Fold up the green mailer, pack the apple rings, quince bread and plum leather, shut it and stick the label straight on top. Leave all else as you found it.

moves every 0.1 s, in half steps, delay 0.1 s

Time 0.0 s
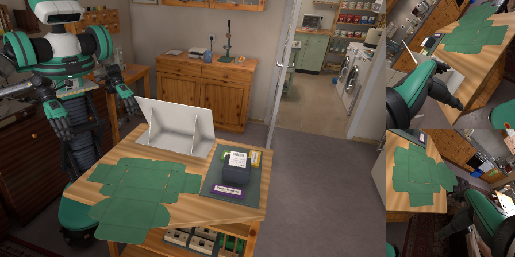C529 R368639486500600499572499430096t515488623i521606624m504606625r487607622l472604602e267611498 L411652567499600501429499570096t515512623i521394624m504394625r487393622l472396602e372650651

hold
B500499501
B500496504
B500491508
B500486511
B499481515
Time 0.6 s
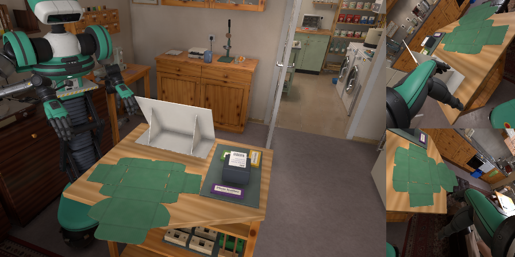C529 R368639485500600499572499431096t515488623i521606624m504606625r487607622l472604602e267611496 L410653567499600501428499569096t515512623i521394624m504394625r487393622l472396602e370650651

B499477519
B500473523
B500469527
B500464530
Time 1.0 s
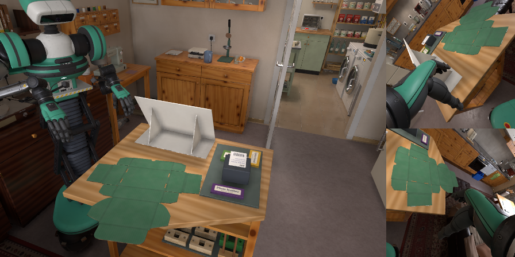C529 R367639480500600499576499435096t515488623i521606624m504606625r487607622l472604602e266611483 L404652565499600501424499565096t515512623i521394624m504394625r487393622l472396602e358650645

B500460533
B500457536
B500454539
B501451541
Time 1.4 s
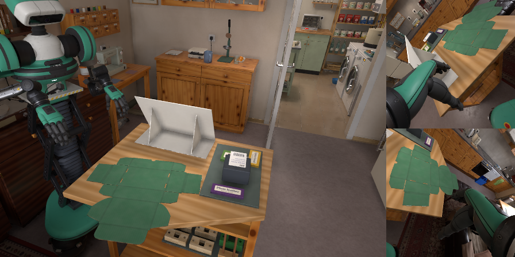C529 R368639474500600499581499442096t515488623i521606624m504606625r487607622l472604602e266611470 L397652561499600501419499558096t515512623i521394624m504394625r487393622l472396602e346650638

B501449543
B500445544
B500443547
B501441548
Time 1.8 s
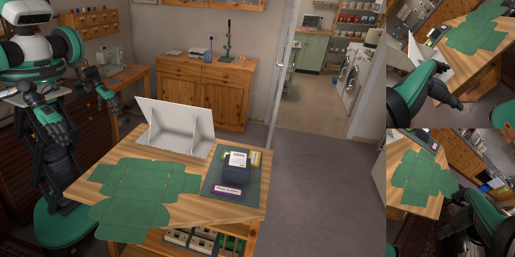C529 R369637469500600498588499453096t515488623i521606624m504606625r487607622l472604602e267611449 L388652559499600499412500548096t515512623i521394624m504394625r487393622l472396602e329650623

B502441549
B501442550
B501442551
B501442550
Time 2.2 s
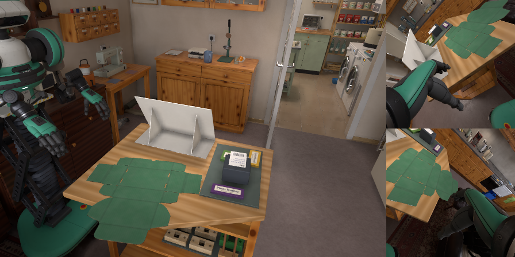C529 R371639453501600500594499465096t515488623i521606624m504606625r487607622l472604602e272610423 L377652544500600501406499535096t515512623i521394624m504394625r487393622l472396602e310651604

B501442549
B502441551
B501440550
B500444546
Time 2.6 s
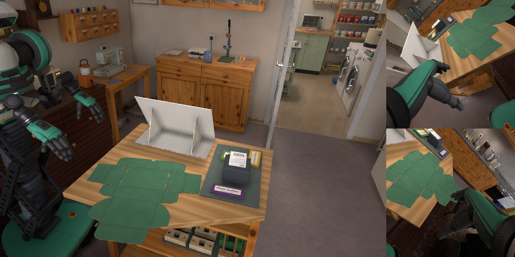C529 R380640443499600500598501481096t515488623i521606624m504606625r487607622l472604602e283609393 L371653534498600501402498519096t515512623i521394624m504394625r487393622l472396602e288650580

B499447544
B500450543
B501452541
B501455538
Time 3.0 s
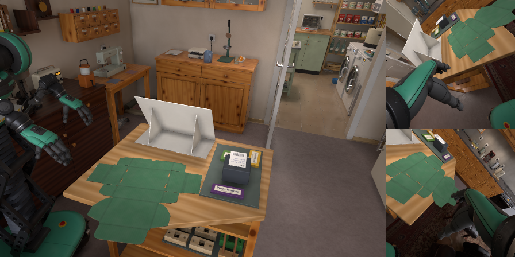C529 R379638436501600499600499492096t515488623i521606624m504606625r487607622l472604602e291609378 L360652526500600500400500508096t515512623i521394624m504394625r487393622l472396602e277650565

B501458535
R493502493 B500461533
B500464530
B499468527
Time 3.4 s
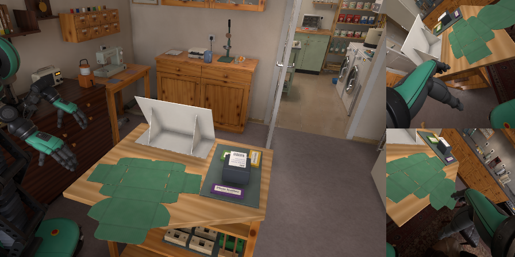C529 R386639429500600500600500502096t515488623i521606624m504606625r487607622l472604602e302609362 L358652516499600500400499498096t515512623i521394624m504394625r487393622l472396602e270650547

B498470522
B498474519
B500481515
B501487512
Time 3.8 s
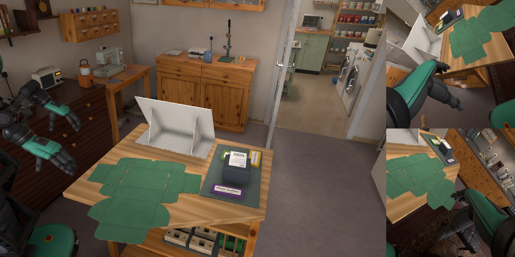C529 R388639422501600501600499509096t515488623i521606624m504606625r487607622l472604602e313611355 L354652508499600501400499491096t515512623i521394624m504394625r487393622l472396602e265650535

B501493508
hold
hold
hold
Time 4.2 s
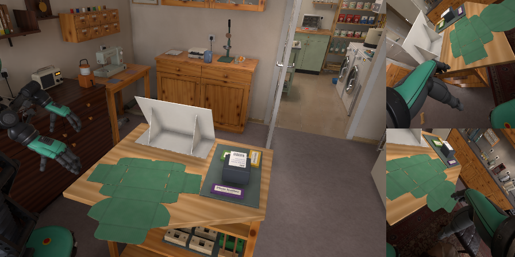C529 R391639424500600500599500512096t515488623i521606624m504606625r487607622l472604602e317612353 L355652508499600500401499489096t515512623i521394624m504394625r487393622l472396602e264650531

hold
hold
hold
hold
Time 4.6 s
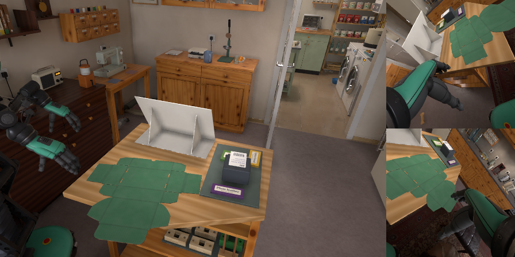C529 R390639424501600500599499511096t515488623i521606624m504606625r487607622l472604602e317612353 L354652508499600500401499489096t515512623i521394624m504394625r487393622l472396602e264650532

Re506508500 Le514512497
L500502500
hold
hold
